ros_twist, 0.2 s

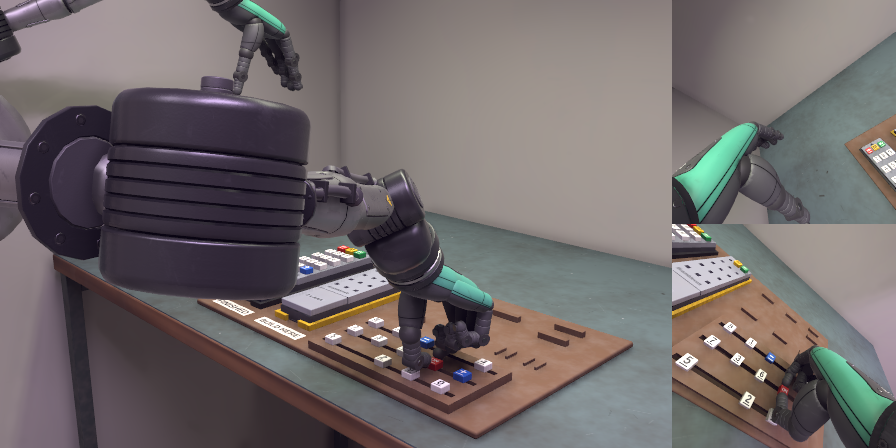R 535 -344 19, 0 1 -100, 100 -2 0, 4, tips 18 32 107, 18 58 109, 7 43 75, -10 40 66, -22 39 60. L 701 126 280, 0 0 -100, -100 0 0, 96, tips 15 12 123, 21 -106 124, 4 -106 125, -13 -107 122, -28 -104 102. Base. Camera -55 -800 378, 67 69 -26, 71 -70 -1

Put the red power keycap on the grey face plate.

right_twist: {linear: {x: 0.000, y: 0.000, z: 0.000}, angular: {x: 0.00, y: 0.00, z: 0.00}}
right_gripper: {position: 0.007}
right_thumb: {thumb_x: 0.000, thumb_y: -0.005, thumb_z: 0.000}
right_index: {index_x: 0.000, index_y: 0.012, index_z: -0.001}
right_middle: {middle_x: 0.000, middle_y: 0.000, middle_z: 0.000}
right_ring: {ring_x: 0.000, ring_y: 0.000, ring_z: 0.000}
right_little: {little_x: 0.000, little_y: 0.000, little_z: 0.000}
left_twist: {linear: {x: 0.000, y: 0.000, z: 0.000}, angular: {x: 0.00, y: 0.00, z: 0.00}}
left_gripper: {position: 0.096}
left_thumb: {thumb_x: 0.000, thumb_y: 0.000, thumb_z: 0.000}
left_index: {index_x: 0.000, index_y: 0.000, index_z: 0.000}
left_middle: {middle_x: 0.000, middle_y: 0.000, middle_z: 0.000}
left_ring: {ring_x: 0.000, ring_y: 0.000, ring_z: 0.000}
left_little: {little_x: 0.000, little_y: 0.000, little_z: 0.000}
cmd_vel: {linear: {x: 0.000, y: 0.000}, angular: {z: 0.00}}
